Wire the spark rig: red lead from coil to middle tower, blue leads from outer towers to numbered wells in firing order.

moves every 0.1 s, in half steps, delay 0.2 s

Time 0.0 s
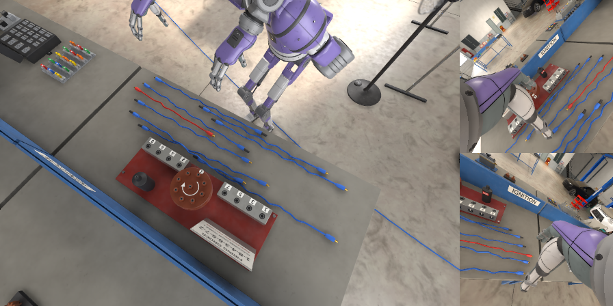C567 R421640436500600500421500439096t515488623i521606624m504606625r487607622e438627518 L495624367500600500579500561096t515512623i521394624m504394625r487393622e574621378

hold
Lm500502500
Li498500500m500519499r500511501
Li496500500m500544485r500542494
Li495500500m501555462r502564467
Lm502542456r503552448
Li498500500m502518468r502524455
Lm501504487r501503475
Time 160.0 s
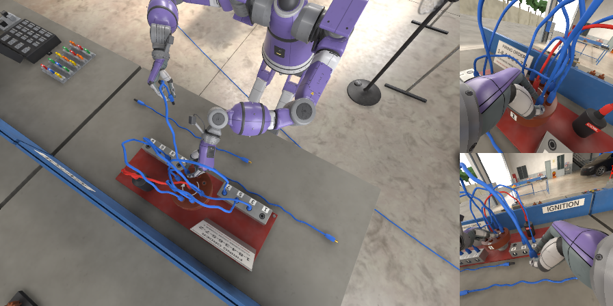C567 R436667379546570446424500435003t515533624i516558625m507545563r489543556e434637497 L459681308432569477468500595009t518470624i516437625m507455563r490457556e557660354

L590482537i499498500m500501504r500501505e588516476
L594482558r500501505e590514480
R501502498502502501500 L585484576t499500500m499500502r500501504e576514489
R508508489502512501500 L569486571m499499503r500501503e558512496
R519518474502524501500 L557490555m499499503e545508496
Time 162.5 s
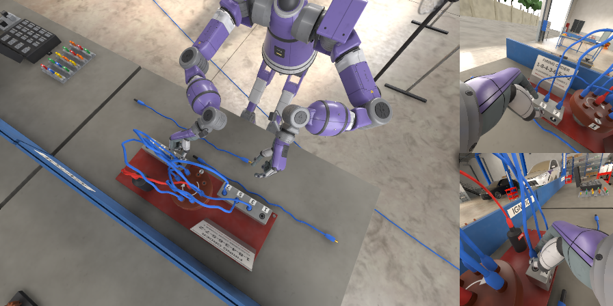C567 R443689322473571435407498536003t515533624i516558625m507545563r489543556e459661415 L518675307431570483476501597013t515472624i515433625m506456574r490460566e618657351

hold
hold
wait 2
R499506502500502500500
R500512503497502500500
R502516501
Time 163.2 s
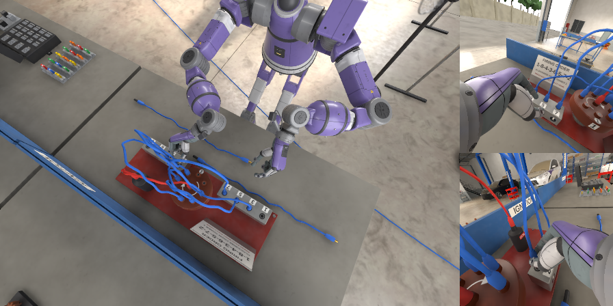C567 R443690321473571435407498536003t515533624i516558625m507545563r489543556e460661415 L518675307431570483476501597013t515472624i515433625m506456574r490460566e618657351

R502516501500500500500
R500510500
hold
hold
hold
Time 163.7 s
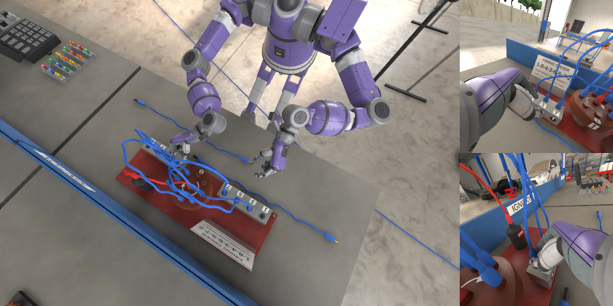C567 R443693322473571435407498537003t516533624i516558625m507545563r489543556e460663416 L518675307431570483476501597013t515472624i515433625m506456574r490460566e618657351

R500510500t505533484i507468483
R500518500t505535483i507466481
R500526500t505537482i508464480
R500532500
R500538500
R500536500
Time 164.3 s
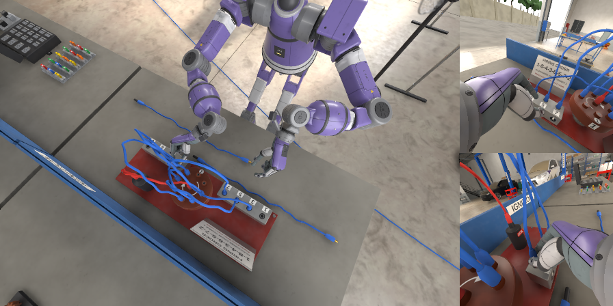C567 R443695322472570434407498537002t518534624i516558625m507545563r489543556e461664416 L518675308431570483476501597013t515472624i515433625m506456574r490460566e618657351

R498540499
R498538499
hold
hold
hold
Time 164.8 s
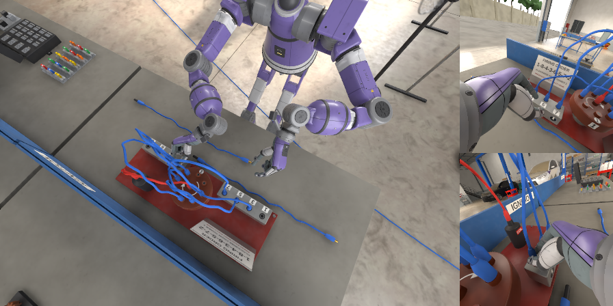C567 R443697322472569434407497537002t521534624i516558625m507545563r489543556e461666416 L518675308431570483476501597013t515472624i515433625m506456574r490460566e618657351

R497522498t499519493i503480492
R498514499t499500500i500499500
R498504499t500499500i500501500e497492498
R498494499t500499500i500501500
R498478499t499499500i500501500
R497474500498500499500t500498500i500502500
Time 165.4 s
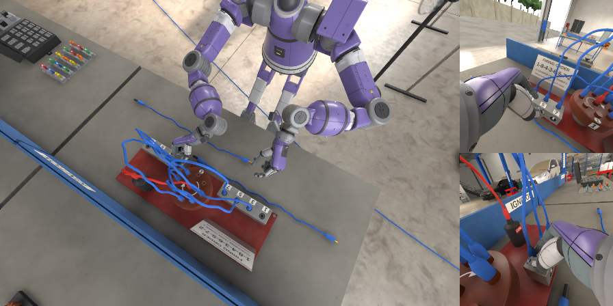C567 R443697322473571435407498537006t521532624i515561626m507545563r489543556e461665416 L518675307431570483476500597013t515472624i515433625m506456574r490460566e618658351

R497474500498500496500t500498499i500502499
R497478500
R498486499500500497500t499500500i500501500m500500502r500499502
R500496500t497500501r500499505
Rt496500501i500501501m500499507r501497506
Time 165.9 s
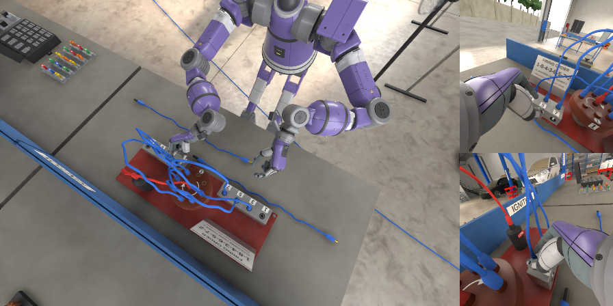C567 R443691322474571434407500537009t520530623i516563625m507545563r489543556e459662416 L518675307431570483476501597013t515472624i515433625m506456574r490460566e618657351

Rt496500500m499499504r501498506
Rt497502500i500497500m499499509r501499506
R502502497t498505500i500494500r500500504
R502502494i500493500
Rt500505500i501494500
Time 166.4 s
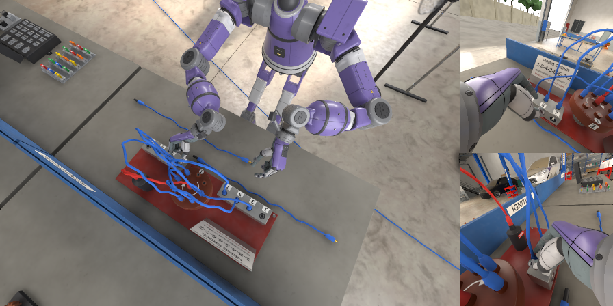C567 R443691322474571434407500537006t515531624i516561626m506543573r490540565e460662416 L518675307431570483476501597013t515472624i515433625m506456574r490460566e618657351

R501500498t500501500i500497499
R501506498t502515495i503483494m500500498r500500499
R501514498t504529486i506470484m500500497r500500497
R501522498t505539478i508461476m500500497
R501530498t504538479i508462476m500500497r500500497
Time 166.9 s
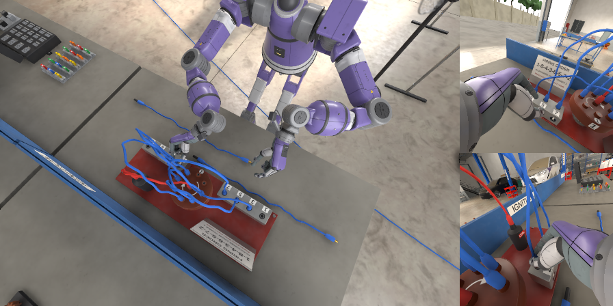C567 R443691321474570434407500537000t516535624i516557626m506543573r490540565e460663415 L518675307431570483476501597013t515472624i515433625m506456574r490460566e618657351

R501536498i508462476m500500497r500500497
R501544498m500500497
R501546498t504538480i508461476m500500497r500500497
R501546498
Rt504538479m500500497r500501497
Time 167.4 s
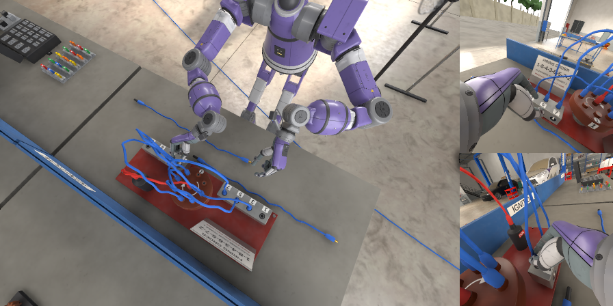C567 R443694321473569433407500537000t517536623i517557626m506544568r490540560e461664416 L518675308431570483476501597013t515472624i515433625m506456574r490460566e618658351

hold
Rm500500497r500501498
hold
hold
R500520497502500497500t503537481m500501499r500501499
R498508499501500498500t501528487i505470484m500500501r500500501e497494500
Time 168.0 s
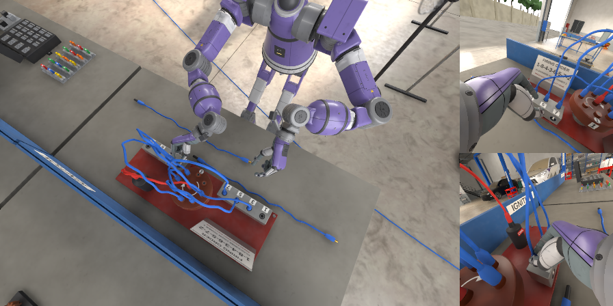C567 R443694321473569433407500537000t517536623i517557626m506544564r490541557e461665416 L518675308431570483476501597013t515472624i515433625m506456574r490460566e618657351

R500500500t499508497i501491496m500500504r500499505
R500494500500500500500t499494501i499507500m500499509r500499507
R500494500t499491501i498510500r500500507
R502494504t499491501i498510500r500500505
R509492524t499495500i499505500m500500502
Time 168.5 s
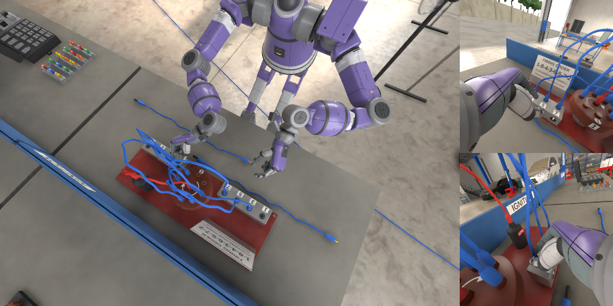C567 R443693321473569433407500537006t516532624i516562625m506543572r490541563e460663416 L518675307431570483476501597013t515472624i515433625m506456574r490460566e618657351

R517488548t500499500i500501500m500500502
R529484579i500499500e461514546
R537482598e458514553 L502502501501500498500
R539482601508496503500e462508551 L506504499500502493500
R533482590516490505500e468498543 L514508498498506483500
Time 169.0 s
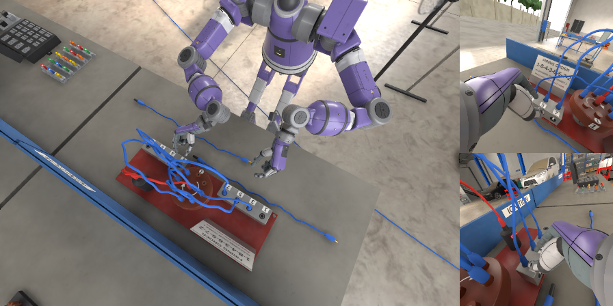C567 R449690336473569433407500537013t515527624i515567625m506543574r490541566e453666425 L518675307431571483477500597013t515472624i515433625m506456574r490460566e618657351

R510498570537478510500e466484535 L529520494495514466500
R487512550554468515500e464472528 L540530493493520450500
R471520538563462519500e466464525 L547536490493524440500
R469520534563460519500e470462523 L548536493491524438500
R472522534563460519500e474462521 L548536493491524438500
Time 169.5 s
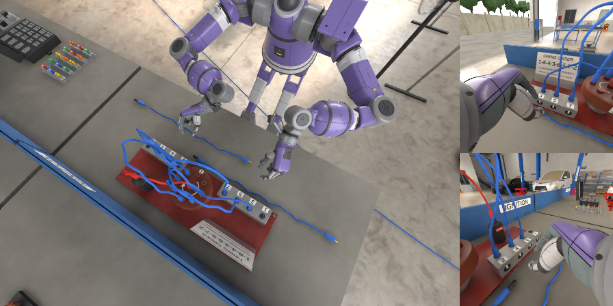C567 R450690353477586454403481513012t515527624i515566625m506543574r490541566e444662434 L526681306456589487491511599013t515472624i515433625m506456574r490460566e620653350

R474526535566460519500 L549540494492524437500
R474524535563460519500 L548538493491524438500
R472524534563460519500 L548542493491524438500
R475524534563460519500 L546542495491524438500
R474528535563460519500 L549542494492524437500
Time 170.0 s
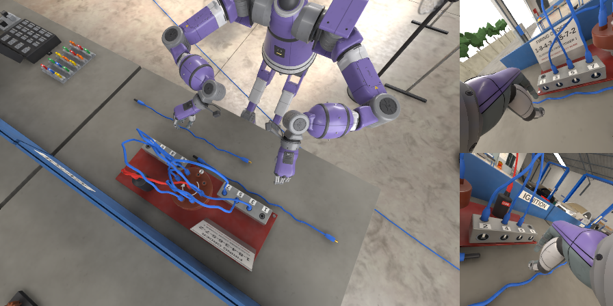C567 R443696364471595496411471466012t515527624i515566625m506543574r490541566e439653438 L541691304504598482520516597013t515472624i515433625m506456574r490460566e619650349

R474528535563460519500e490476503 L549542494491524438500
R475528536563460519500e492476501 L548544496491524438500e491500496
R475528536563460519500 L550546497491524438500e490502497
R478528536560464517500 L545542496490522443500e491504498
R485520524539476511500 L531530498494514461500
